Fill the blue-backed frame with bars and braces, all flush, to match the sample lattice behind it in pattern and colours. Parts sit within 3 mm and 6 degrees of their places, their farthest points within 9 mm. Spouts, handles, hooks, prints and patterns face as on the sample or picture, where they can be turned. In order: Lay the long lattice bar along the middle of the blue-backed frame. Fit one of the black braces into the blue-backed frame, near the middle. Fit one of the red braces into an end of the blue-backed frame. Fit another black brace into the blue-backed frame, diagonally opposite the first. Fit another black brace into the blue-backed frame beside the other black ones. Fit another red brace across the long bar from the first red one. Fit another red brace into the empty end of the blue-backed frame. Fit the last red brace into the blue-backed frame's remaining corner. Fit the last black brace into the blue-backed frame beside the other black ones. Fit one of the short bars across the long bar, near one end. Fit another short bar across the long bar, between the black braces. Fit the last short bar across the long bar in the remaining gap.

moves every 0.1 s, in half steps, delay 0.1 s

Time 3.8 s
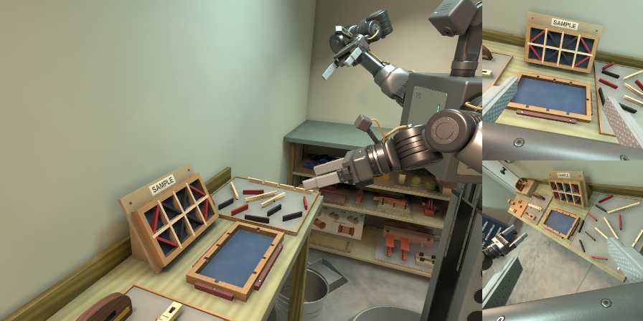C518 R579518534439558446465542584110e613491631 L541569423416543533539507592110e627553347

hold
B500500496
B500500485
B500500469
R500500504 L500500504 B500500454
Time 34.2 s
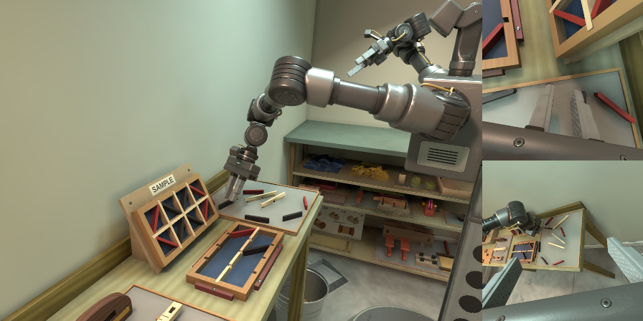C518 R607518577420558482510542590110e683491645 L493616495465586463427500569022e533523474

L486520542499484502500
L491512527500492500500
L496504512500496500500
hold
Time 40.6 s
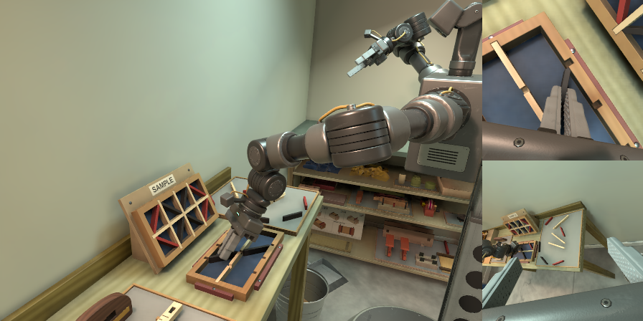C518 R607518577420558482510542590110e683491645 L492625429452586482465500594020e553537394

L500500500
hold
L502498501
L500490500
L500480500
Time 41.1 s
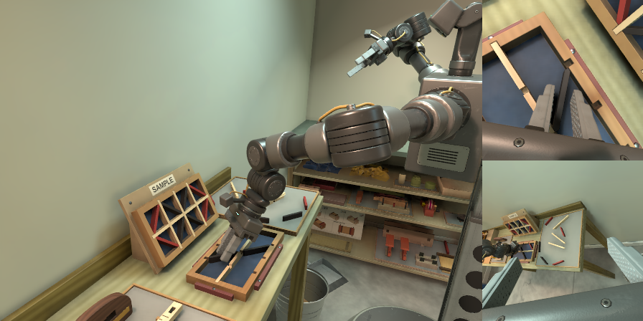C518 R607518577420558482510542590110e683491645 L492624429452586482465500594022e553537394

L503466504500502500500
L507456513500506500500
L515458532501512498500
L522470551499518497500
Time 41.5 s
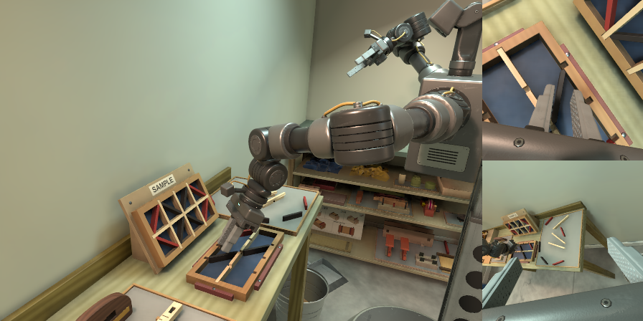C518 R607518577420558482510542590110e683491645 L493617432452586484469499595022e554536393

L533486572499526497500
L540496589501532498500
L548500600501536498500
L551498608499540497500
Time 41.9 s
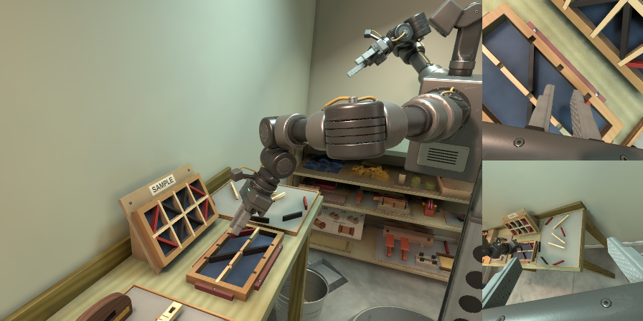C518 R607518577420558482510542590110e683491645 L501615449450587495490500599022e550534398

L551500608499540497500
L549504603499540497500e469486549
L543514588502534496500
L535520573501526498500
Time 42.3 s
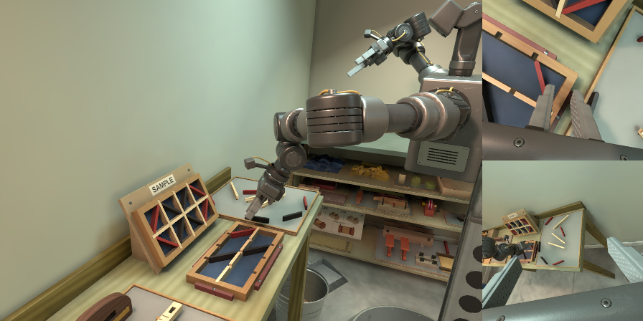C518 R607518577420558482510542590110e683491645 L511616470452587508517501599022e543532408

L525520548501518498500
L514514529501512498500
L507506513
hold
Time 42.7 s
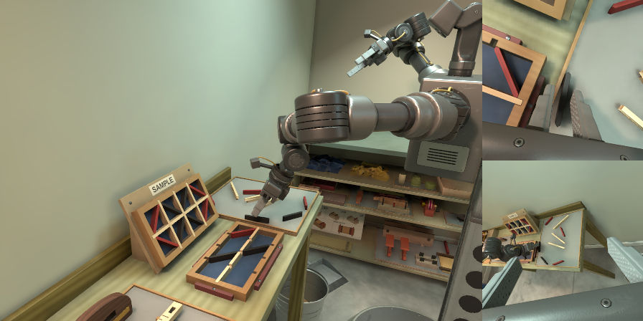C518 R607518577420558482510542590110e683491645 L515619477454588512526500597022e541533413

L502500501
hold
hold
L500504500
L500508500500502500500
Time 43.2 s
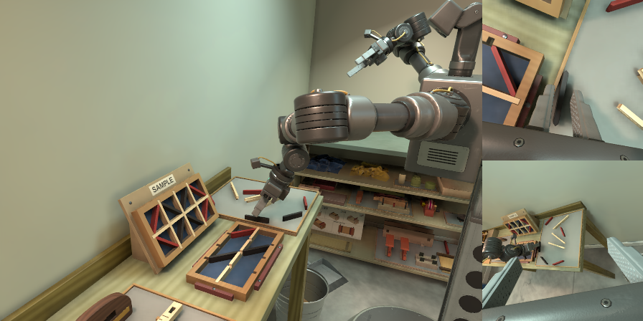C518 R607518577420558482510542590110e683491645 L515619478454588512526500597022e541533413

L500516500
L500522500
L499520502
L500514500
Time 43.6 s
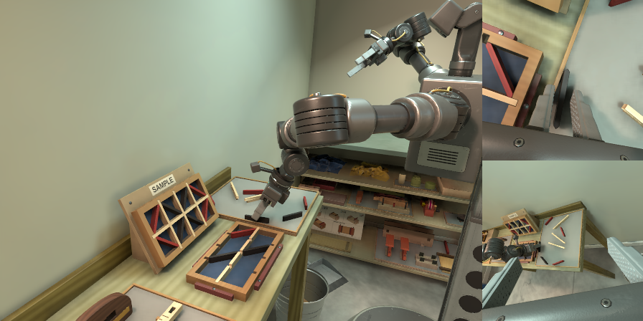C518 R607518577420558482510542590110e683491645 L515623478454588513527500596022e540536413

L502506501
hold
hold
L500500500500500500478
hold
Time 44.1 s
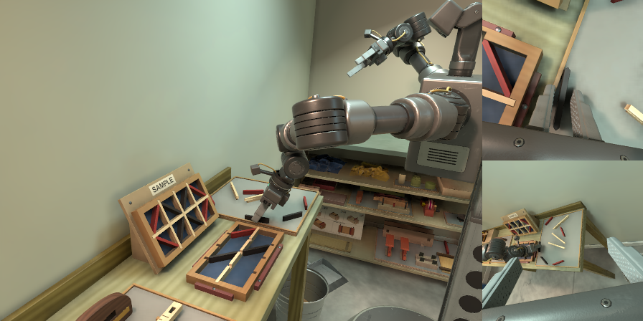C518 R607518577420558482510542590110e683491645 L515624478454588513527500596022e540536413

hold
hold
hold
hold
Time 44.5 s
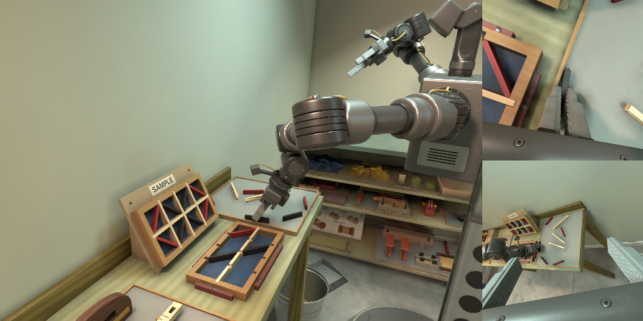C518 R607518577420558482510542590110e683491645 L515624478454588513527500596006e540536413

L500498500
L500492500
L500482500
L501468498
L500456496500502500500
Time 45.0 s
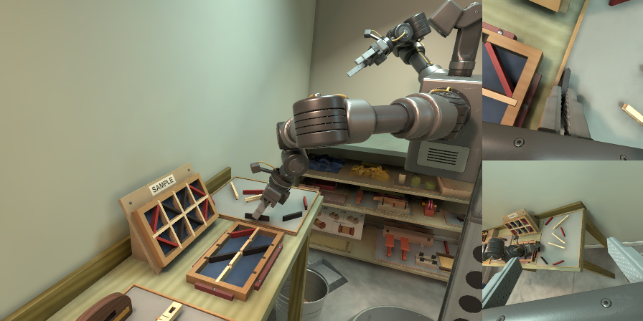C518 R607518577420558482510542590110e683491645 L515620478454588513527500596006e541535412

L497456487500506500500
L495466475500512500500
L492480458500520500500
L491492446500528500500
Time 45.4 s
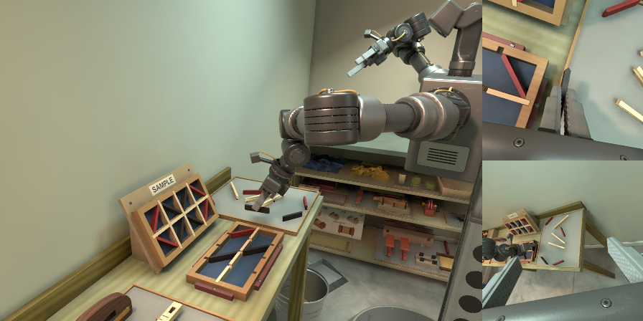C518 R607518577420558482510542590110e683491645 L514613473455588516535500594006e546533403

L489498437500532500500
L488500429500536500500
L490502426500538500500
L490502426500538500500
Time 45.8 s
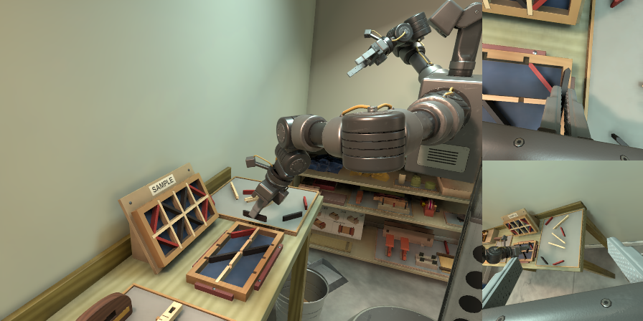C518 R607518577420558482509542590110e683491645 L512613459461588527557500582006e562539385

L490502426502538501500
L488502425499538502500
L488502425499538502500
L488502425500538500500
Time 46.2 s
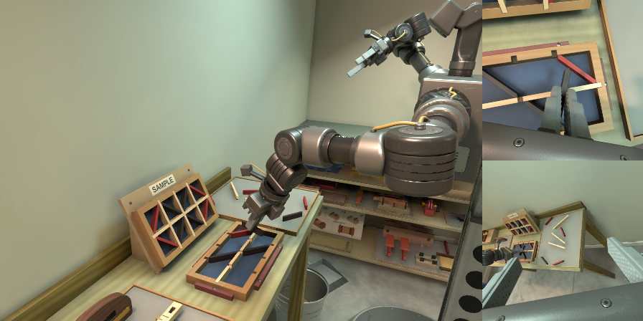C518 R607518577420558482510542590110e683491645 L509614443469588537577500564006e574542376

L490506426500538500500e521514488
L492508431500536500500
L491518442499530502500
L493528452497524501500
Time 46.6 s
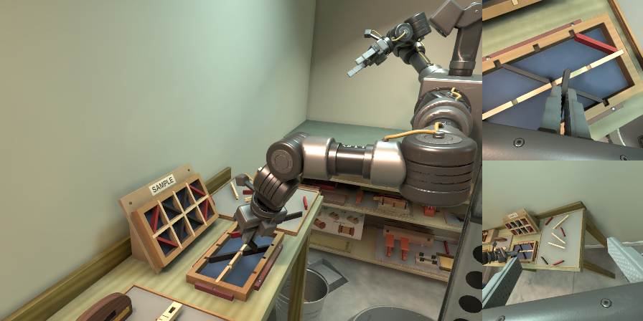C518 R607518577420558482510542590110e683491645 L507616429479588544590500543006e577544374

L495524469498516499500
L498518481498510499500
L500508491
hold
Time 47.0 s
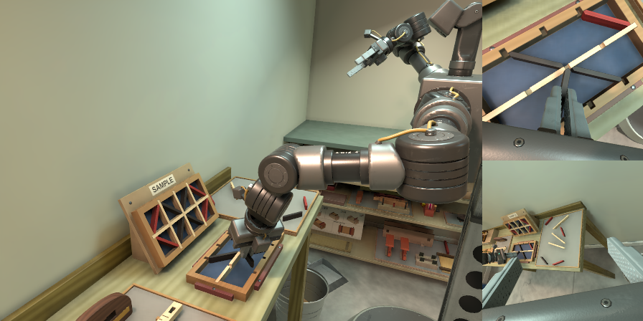C518 R607518577420558482510542590110e683491645 L507620424483588544593500536006e576543375

hold
hold
hold
L499504502502502501500
L499510502
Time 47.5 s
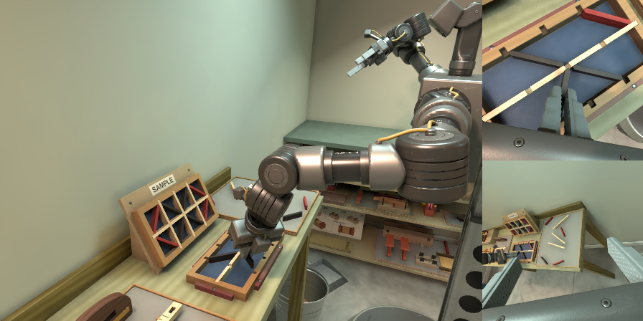C518 R607518577420558482510542590110e683491645 L507620424483588545594500535006e576543375

L502516501
L502520501
L500522500
L500526500
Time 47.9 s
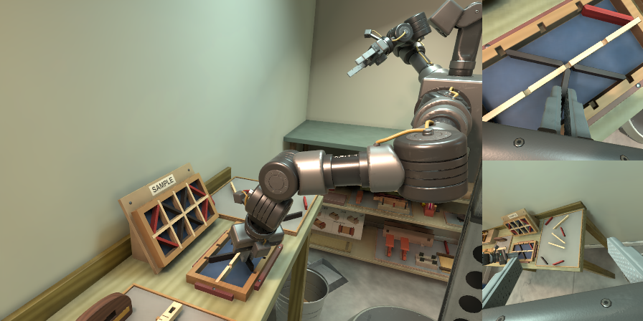C518 R607518577420558482509542590110e683491645 L507623424483587545594501535006e575543375

L498530499
L499528497
L499520497
hold
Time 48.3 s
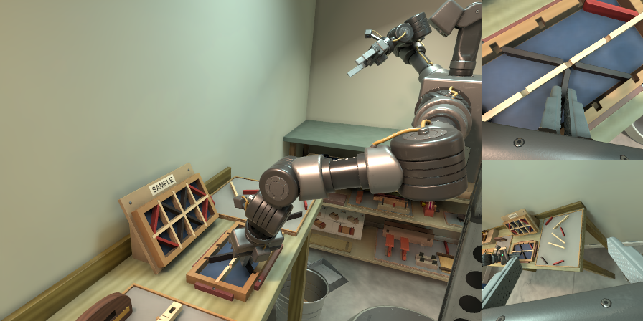C518 R607518577420558482509542590110e683491645 L507625425483587546594501535006e575543376

hold
hold
L499508497
L499502497499498497516
hold
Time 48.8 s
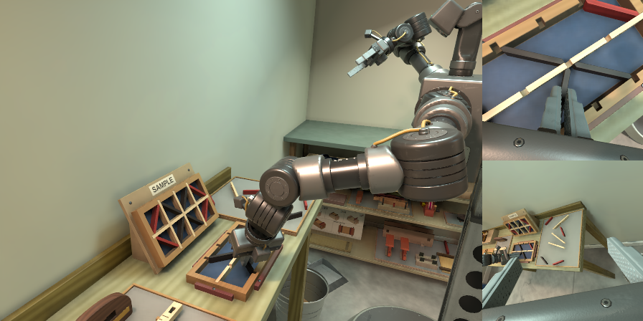C518 R607518577420558482510542590110e683491645 L507625425483587546594500535006e575543376

L498500499
hold
hold
L500490500
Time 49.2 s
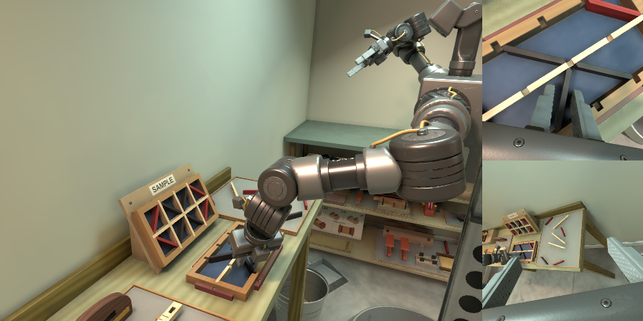C518 R607518577420558482510542590110e683491645 L507625424483588545593500536022e575543376

L500480500
L503466504500502500500
L508456511
L518460527500504500500
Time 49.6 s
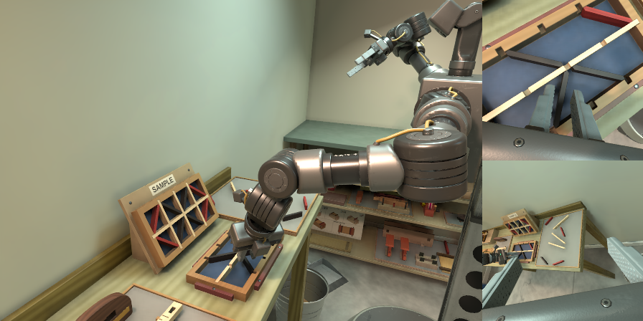C518 R607518577420558482510542590110e683491645 L508618426483588545594500535022e576543375

L529472546498506499500
L539486566498510499500
L549494580498514499500
L556498590498516499500
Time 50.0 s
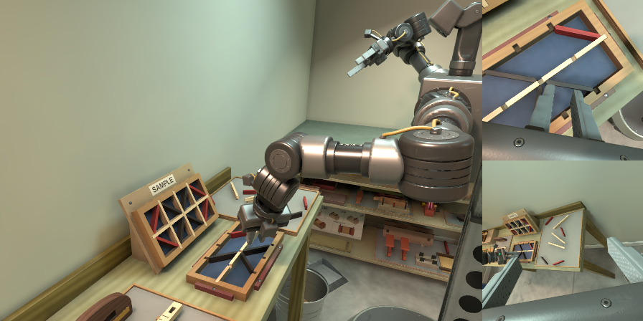C518 R607518577420558482510542590110e683491645 L515615438486588545596500529022e576542375

L560500595500514500500
L562498600500514500500
L563498598498516499500
L560498599498516499500
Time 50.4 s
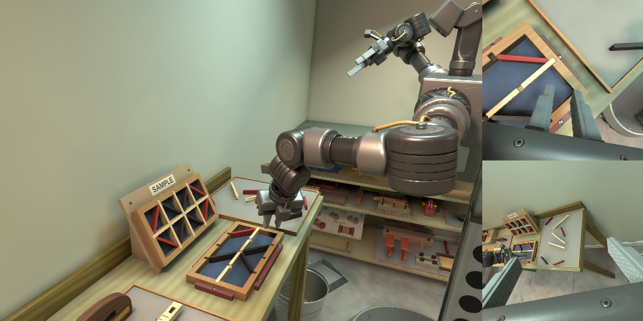C518 R607518577420558482510542590110e683491645 L529615460492589545599501517022e570541379

L560500599500516500500
Re502500501 L560500599500516500500e439484550
L561498597498516499500e431478562
L559496597498516499500e428476573
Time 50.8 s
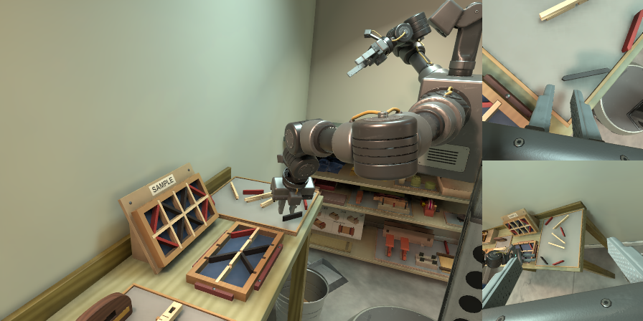C518 R607518577420558482510542590110e683491645 L540615478496589545600501507022e558537389

L561500597499516497500e427480584
L557500596500514500500e429482597
L556504593500514500500e432482605
L549514580500512500500e444496599
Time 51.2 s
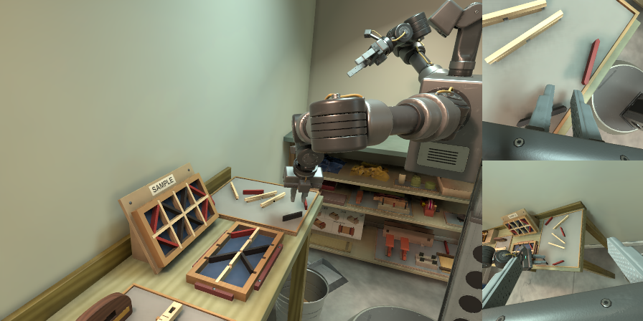C518 R607518577420558482510542590110e683491645 L552615497501590544600500497022e543533409

L540522563500510500500e457508586
L530520544500508500500e472510560
L518510527
L508506511500502500500
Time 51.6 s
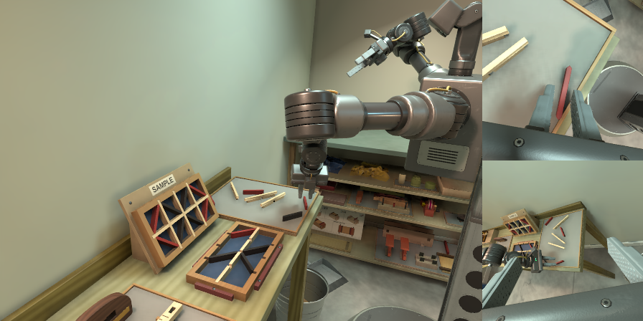C518 R607518577420558482510542590110e683491645 L558619508504590543600500491022e536534423

hold
hold
hold
L499504502
L499510502
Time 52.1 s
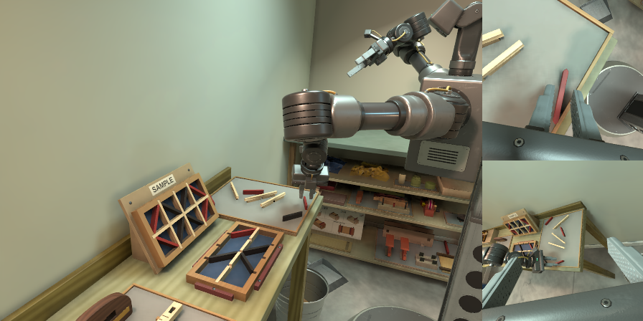C518 R607518577420558482510542590110e683491645 L559619508504590543600500491022e536535423

L499516502
L500520500
L500520500
L501514498
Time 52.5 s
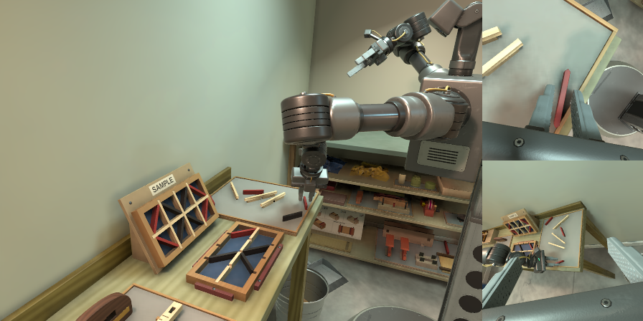C518 R607518577420558482510542590110e683491645 L558623508504590543600500491022e536538424

L500506500
hold
hold
L500500500500500500478
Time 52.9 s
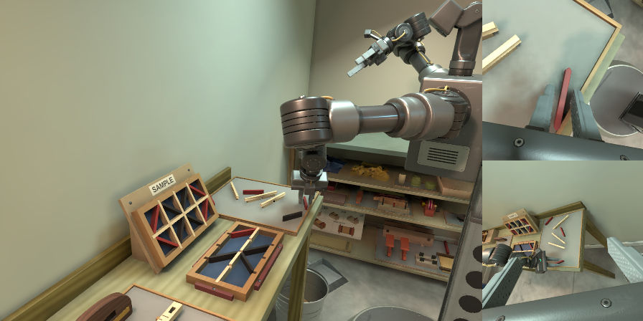C518 R607518577420558482510542590110e683491645 L558624508504590543600500491022e536538424

hold
hold
hold
hold
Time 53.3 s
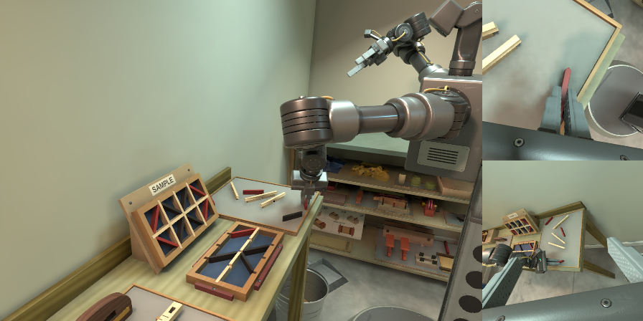C518 R607518577420558482510542590110e683491645 L558624508504590543600500491006e536538424

L500492500
L500482500
L499466497
L496456494500498500500
L490456484500496500500
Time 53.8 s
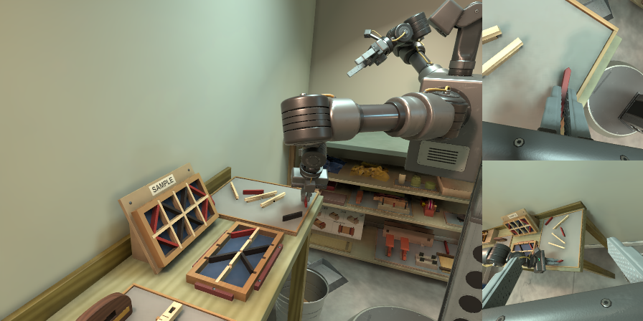C518 R607518577420558482510542590110e683491645 L558619508504590544600500491006e536534422

L479466470500492500500
L467480450500488500500
L454492435500486500500e542500416
L445500421500482500500e553508408
